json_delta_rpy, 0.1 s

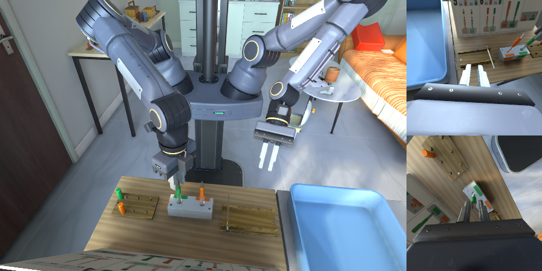R 555 -30 902, 0 0 -100, -86 51 0, 18. L 470 212 907, 74 -21 -64, -27 -96 0, 15. Base. Camera 968 84 1401, -78 -8 -62, -11 99 0

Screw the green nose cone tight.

{"right": {"rotation": {"roll": 0.0, "pitch": 0.0, "yaw": 10.6}}}
